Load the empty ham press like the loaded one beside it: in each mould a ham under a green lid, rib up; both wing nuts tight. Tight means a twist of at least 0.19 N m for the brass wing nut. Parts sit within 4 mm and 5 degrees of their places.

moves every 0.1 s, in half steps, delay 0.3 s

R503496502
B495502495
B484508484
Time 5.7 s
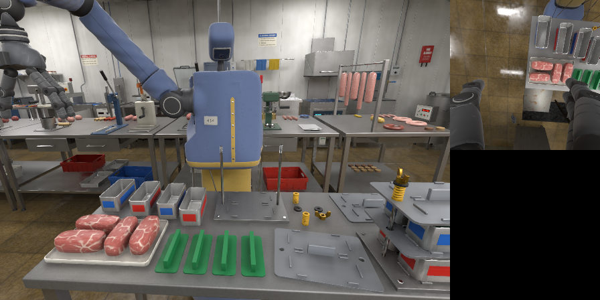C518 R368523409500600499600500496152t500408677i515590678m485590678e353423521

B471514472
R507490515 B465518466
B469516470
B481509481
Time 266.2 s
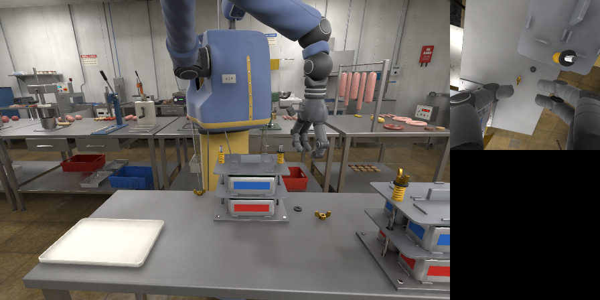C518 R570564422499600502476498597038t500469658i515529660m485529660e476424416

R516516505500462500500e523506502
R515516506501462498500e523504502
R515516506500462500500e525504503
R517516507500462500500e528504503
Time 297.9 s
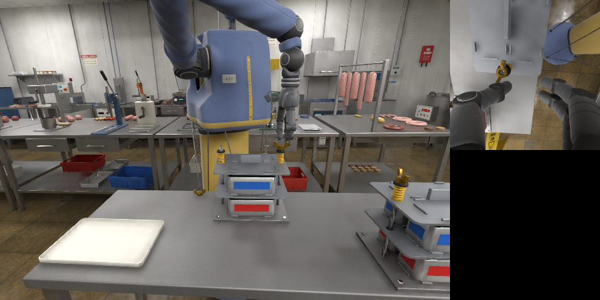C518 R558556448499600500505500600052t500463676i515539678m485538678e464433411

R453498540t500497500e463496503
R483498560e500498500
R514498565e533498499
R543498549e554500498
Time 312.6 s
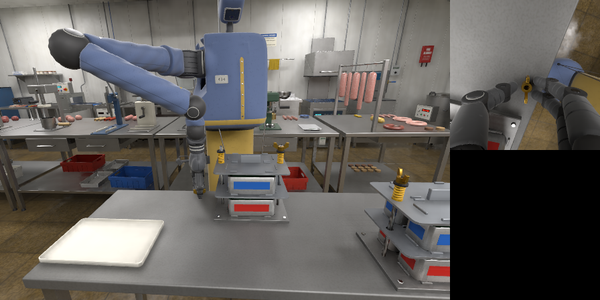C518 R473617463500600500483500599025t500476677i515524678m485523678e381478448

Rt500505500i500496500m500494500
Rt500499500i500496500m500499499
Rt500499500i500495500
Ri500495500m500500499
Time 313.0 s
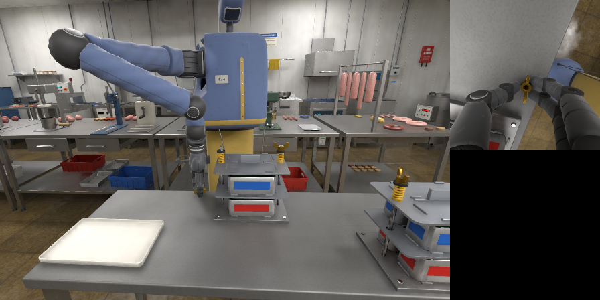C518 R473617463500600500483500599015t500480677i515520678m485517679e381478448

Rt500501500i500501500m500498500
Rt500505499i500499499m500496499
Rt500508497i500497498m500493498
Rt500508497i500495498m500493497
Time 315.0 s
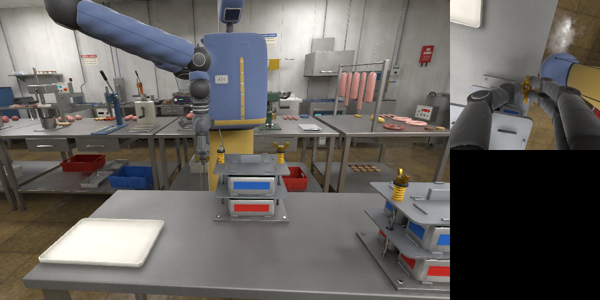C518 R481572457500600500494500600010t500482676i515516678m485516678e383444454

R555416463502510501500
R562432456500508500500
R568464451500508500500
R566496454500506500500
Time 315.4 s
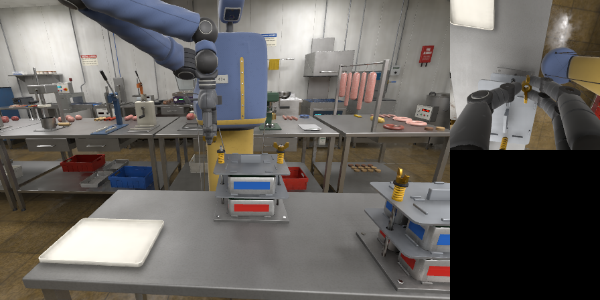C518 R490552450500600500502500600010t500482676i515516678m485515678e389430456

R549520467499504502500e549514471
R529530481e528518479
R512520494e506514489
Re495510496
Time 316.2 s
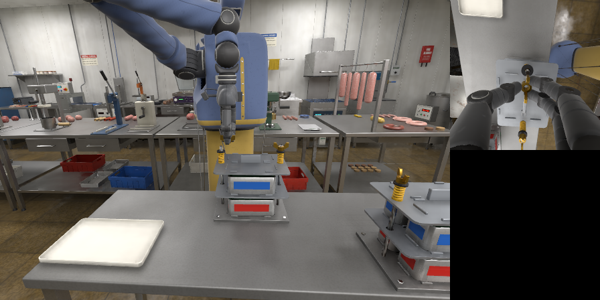C518 R504552440499600500506500600010t500482676i515516678m485515678e403430449

R503500502i500497499
R503500502
hold
hold
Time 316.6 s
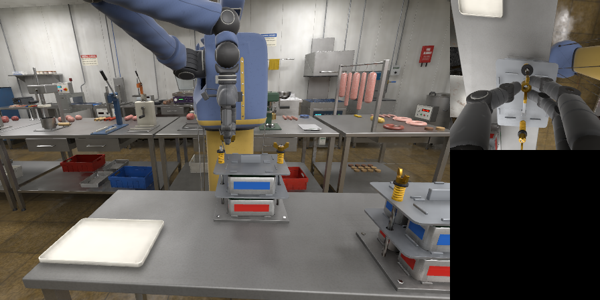C518 R504552439499600499506501600011t500482676i515515677m485515678e403430449

R494498505
R485500507501498498500
R481500506501496498500
R479500505
R484502505500498500500
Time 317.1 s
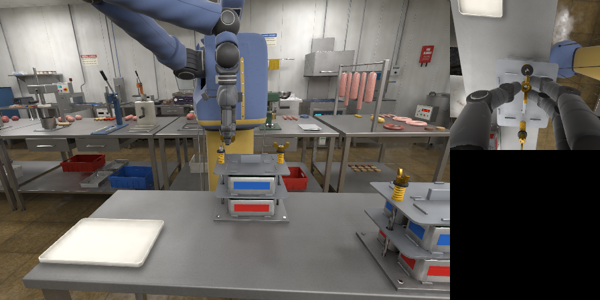C518 R503553440499600500506500600011t500482676i515515677m485515678e401431450

R489504504500498500500
R495504504500498500500
R500500503
hold
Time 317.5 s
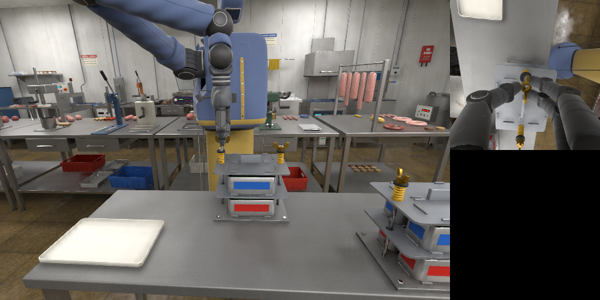C518 R499554440500600500504500600011t500482676i515515677m485515678e398432451

hold
hold
hold
R500496503
hold
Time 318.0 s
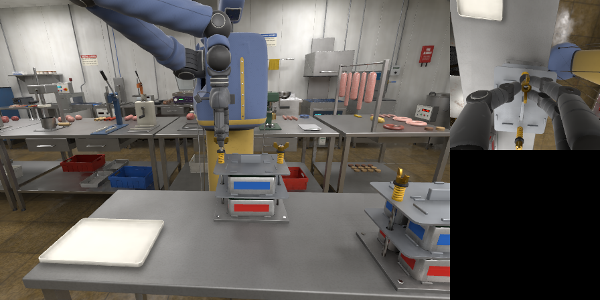C518 R498554440500600500503500600011t500482676i515515677m485515678e397433451

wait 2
R503500502
R503504502
R503504502
R502504504
R502502504
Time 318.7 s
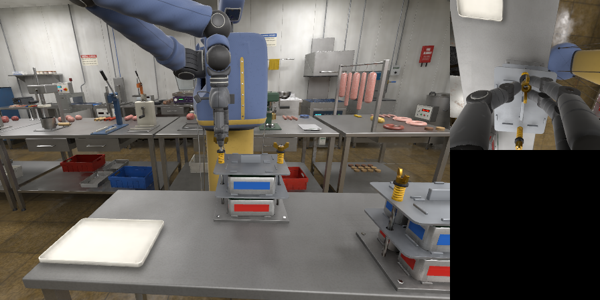C518 R498554440500600500503500600011t500482676i515515677m485515678e397433451

R500502503
R502504501
R503508502
R503508502
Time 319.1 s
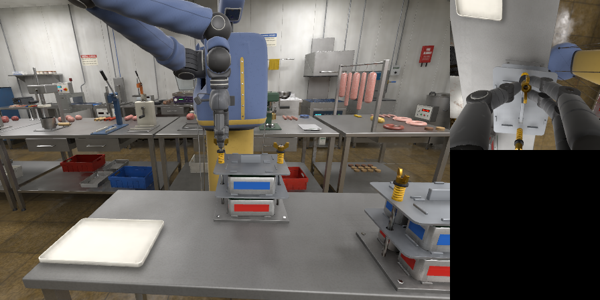C518 R498556441500600500503500600011t500482676i515515677m485515678e397434451

R503510502
R502510504
R502496504
hold
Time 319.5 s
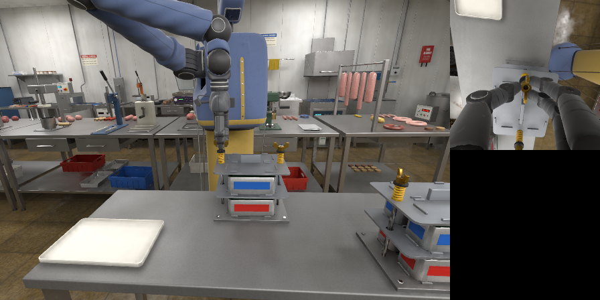C518 R498557440500600500503500600011t500482676i515515677m485515678e397435450

hold
hold
hold
hold
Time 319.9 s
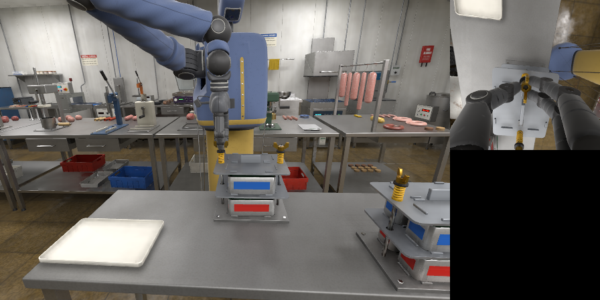C518 R498558440500600500503500600011t500481676i515515677m485514678e397435450

Rt500502500i500499500m500499500
Rt500499500i500501500m500501500
Rt500498500i500502500m500502500
Rt500497500i500504500m500503500
Rt500496500i500505500m500504500
R502498501t500490500i500511500m500513500
Rt500482500i500519501m500520500
Rt500485500i500517501m500518500
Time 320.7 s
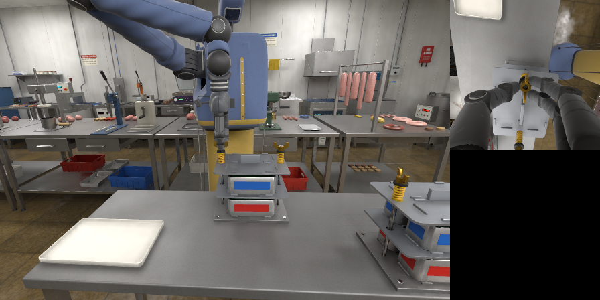C518 R498558440500600500503500600016t500478676i515518677m485517678e397435450

R503498502
hold
Ri500502500m500502500
hold
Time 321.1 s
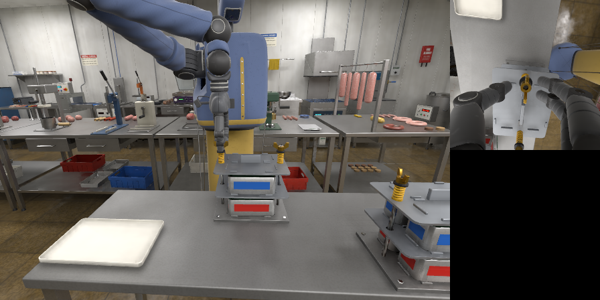C518 R498558440500600500503500600051t500461677i515535678m485535678e397435450

hold
R481490533
R464484563
R470484575e468490523
R494492568
R530498554
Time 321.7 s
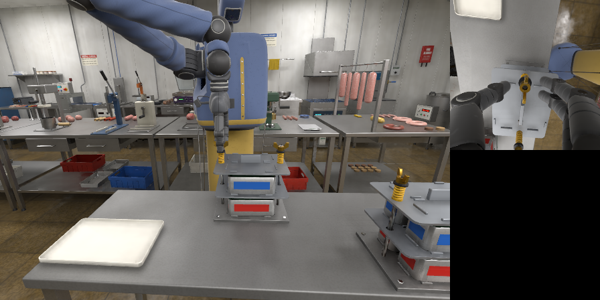C518 R497558442500600500503500600056t500460677i515538678m485538678e395435451

R555500533t500503500
R564500500t500504500
R559498471
R531498448t500501500e520500493
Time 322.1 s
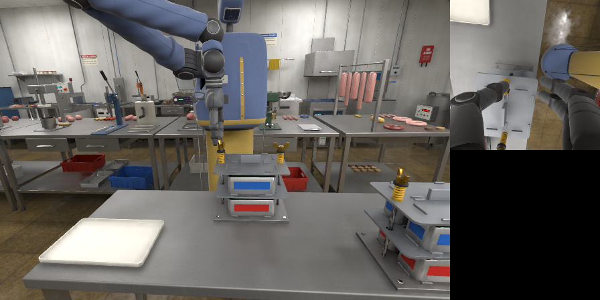C518 R495556456501600499504501600058t500457677i515538678m485538678e394433452

R500498440500500500500e490502503
R467498451t500498500
R445498474t500497500
R441498506t500496500
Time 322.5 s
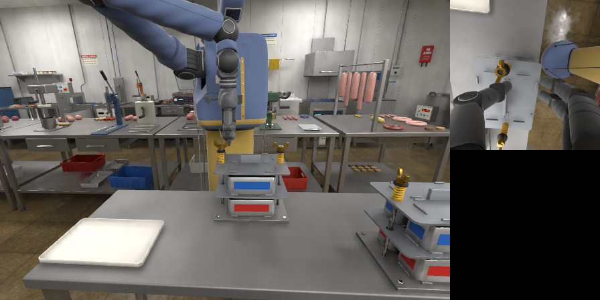C518 R505556452500600500504500600052t500463676i515538678m485538678e404433448

R451498536
R478498556t500498500
R507498565e503490502
R539498551t500502500e540488487
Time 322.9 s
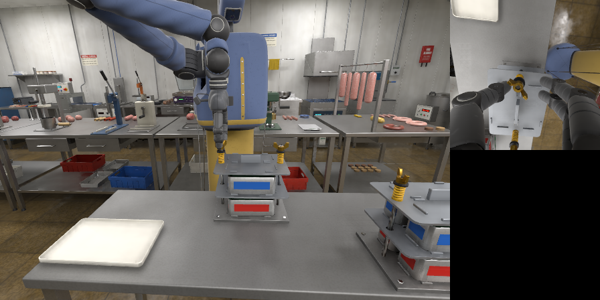C518 R496556445500600501503499600055t500460676i515538678m485538678e394434452

R560498530t500504500
R564498498t500505500
R554498468
R525498446t500501500
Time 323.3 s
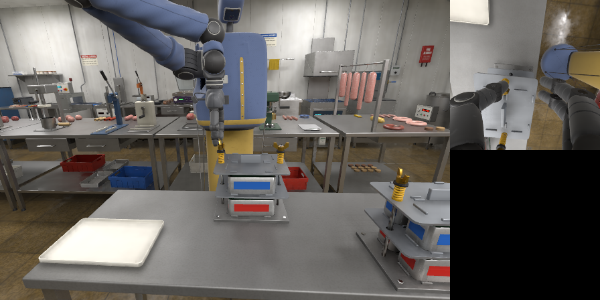C518 R495556456500600499504501600060t500456677i515538678m485538678e395432452

R495500439t500499500
R464500454t500498500e457508515
R444498478t500497500e442504524
R440498513t500496500e440504528
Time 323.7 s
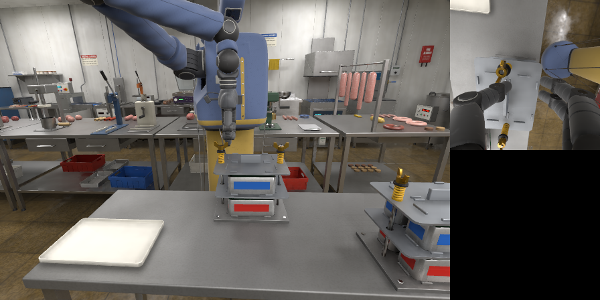C518 R505556451500600500504500600053t500463676i515538678m485538678e404433448

R454498543
R483498560
R514496562t500501500
R546498546
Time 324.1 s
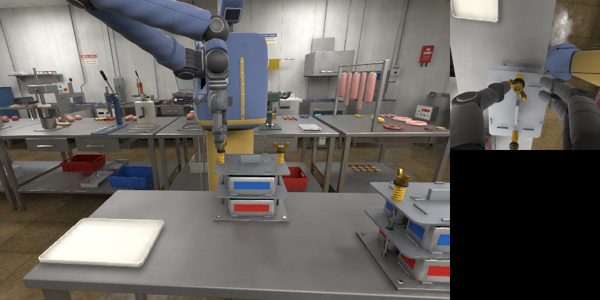C518 R494557447500600500503500600057t500459676i515538678m485538678e392434453

R563498522t500503500e561494475
R563500489t500504500
R550498462t500503500
R518498446t500501500
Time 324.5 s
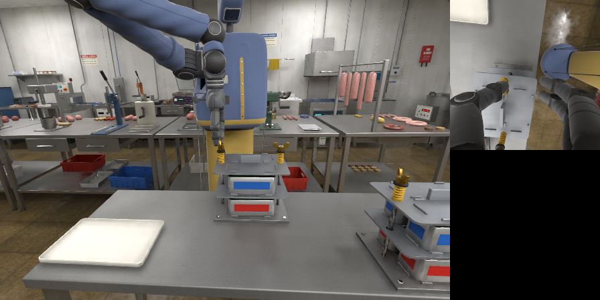C518 R497557457500600500504500600059t500457677i515538678m485538678e399432450

R487498440t500499500
R456500458e453508517
R442500484t500497501
R446498520t500496501
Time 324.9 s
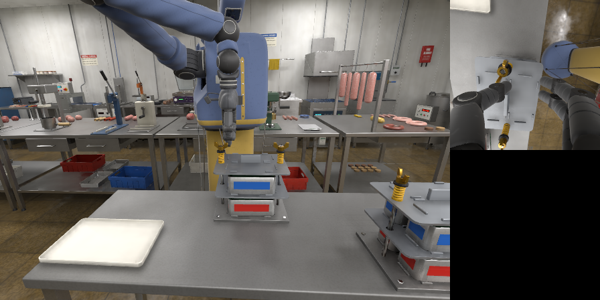C518 R505557450500600500504500600053t500463676i515538678m485538678e404433448

R458496546
R489496562
R519498561t500501499e516494495
R548500543t500503499e546492482
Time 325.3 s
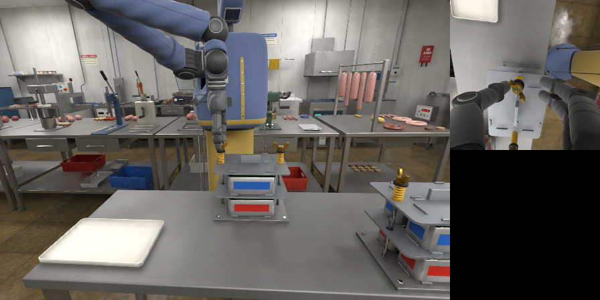C518 R495557446500600500503500600056t500460677i515538678m485538678e393434452

R564498518t500504499
R562498484t500504499
R545498456
R512500444
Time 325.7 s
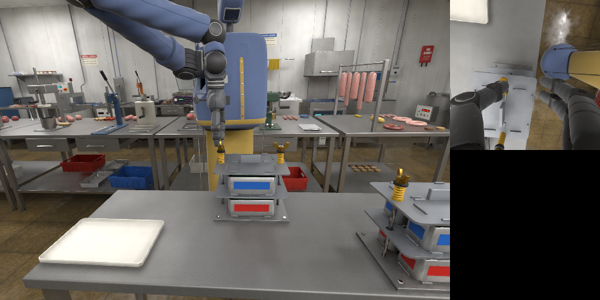C518 R496557457500600500504500600059t500457677i515538678m485538678e396432451

R482500444t500498501e471508509
R455498467e451504519
R444498491t500497501
R462498504t500497501
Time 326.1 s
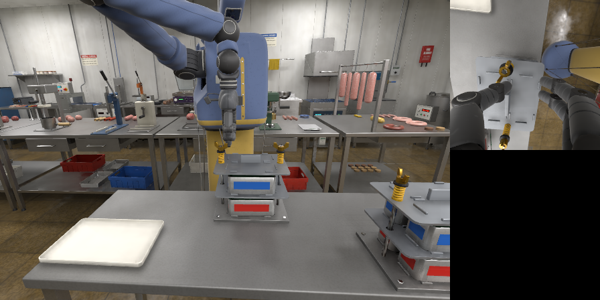C518 R505557450500600500504500600053t500463676i515538678m485538678e404433448

hold
hold
hold
hold
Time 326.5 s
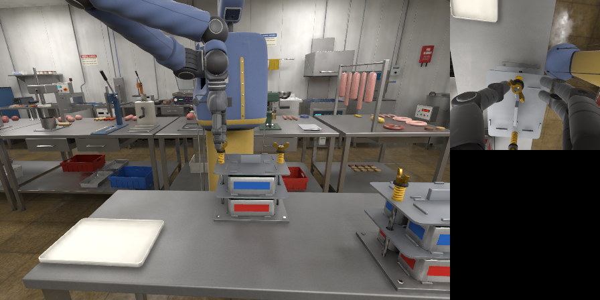C518 R495557445501600500503500600056t500459677i515538678m485538678e395434452

R498496506t500501499
R494496511
R493498512499500502500
R495498514t500502500
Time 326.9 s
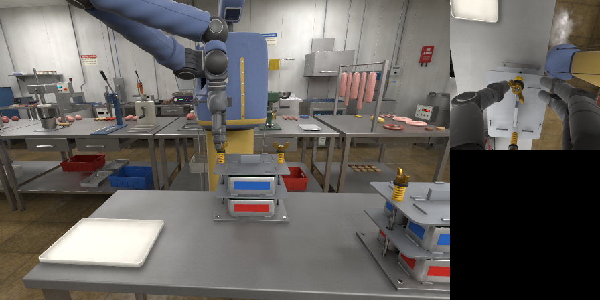C518 R496557445500600500504500600057t500459677i515538678m485538678e394434452

R495498514t500503500
R495498514
R494498515t500505499
R494498518t500507499
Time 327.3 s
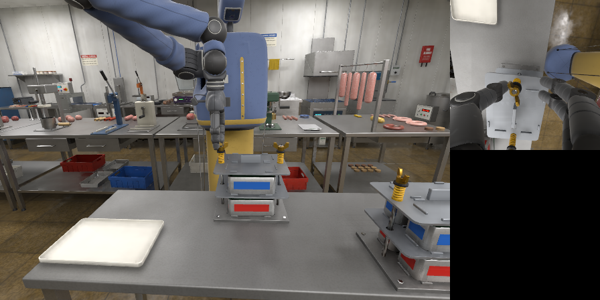C518 R494557447500600500503500600059t500457677i515538678m485538678e394434452

R494498518t500508499
R496498519t500510499
R497498520t500512499
R499498522t500515498
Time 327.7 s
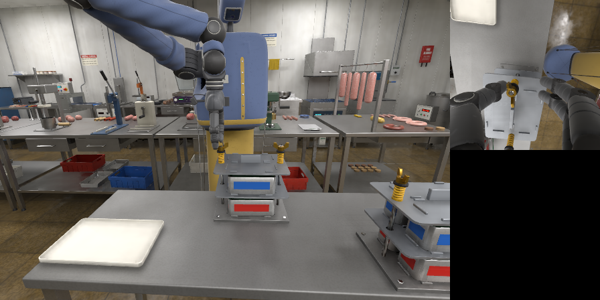C518 R493557449500600499503501600062t500454677i515538678m485538678e392433453

R501500523t500517498
R502498504500500500500t500520497
Rt500522497
Rt500522496
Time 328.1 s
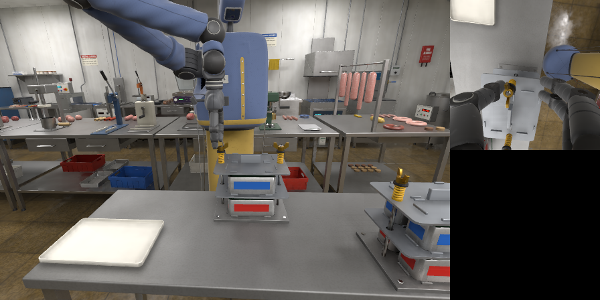C518 R493557450500600499503501600065t500451678i515538678m485538678e392433453

Rt500520496
Rt500521495
Rt500521495
R502496511t500519496i500504500m500503500
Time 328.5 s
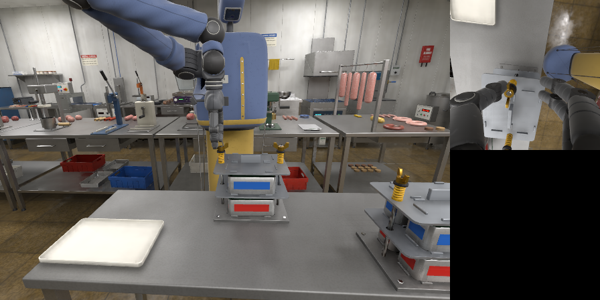C518 R493557449500600499502501600061t500455677i515538678m485538678e392434453

R503486502t500509497i500512500m500512500
R505472494t500507498
R506446492t500505498
R506424495t500501499e493446530
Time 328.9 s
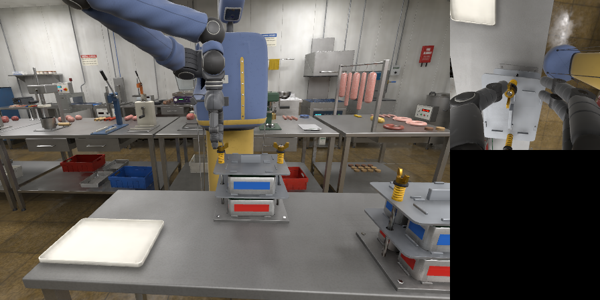C518 R493557449500600499503501600061t500456677i515540678m485540678e392434453

R504412495t500490501e492430541
R504404498t500487502i500501500e491434543
R504416498e494440542
R503434500t500494501e495450536
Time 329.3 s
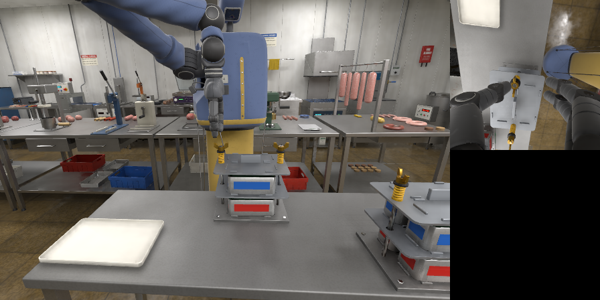C518 R493545448500600499503501600066t500461675i515550678m485550678e392427456

R502462501
R503484502t500499500
hold
hold
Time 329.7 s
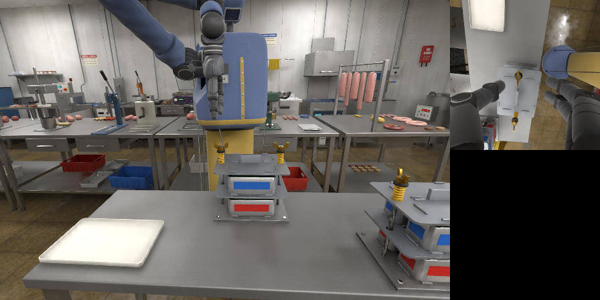C518 R494529447500600499503501600079t500448677i515550678m485550678e391412466

hold
hold
hold
hold
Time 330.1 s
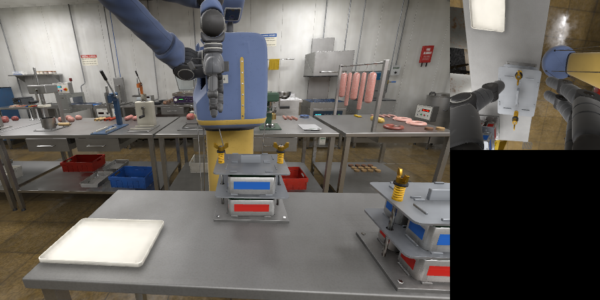C518 R494529447500600499503501600079t500448677i515550678m485550678e391412466

hold
hold
hold
hold
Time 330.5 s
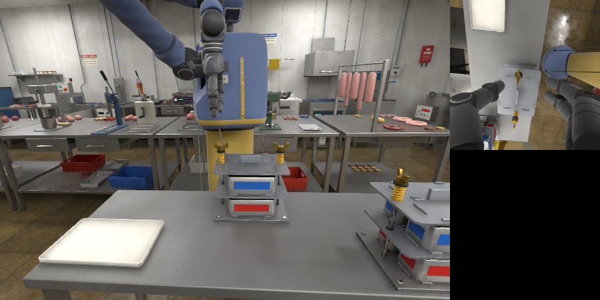C518 R494529447500600499503501600079t500448677i515550678m485550678e391412466

hold
hold
hold
hold
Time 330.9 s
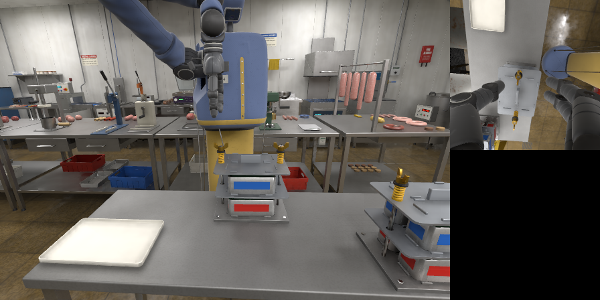C518 R494529447500600499503501600079t500448677i515550678m485550678e391412466

done
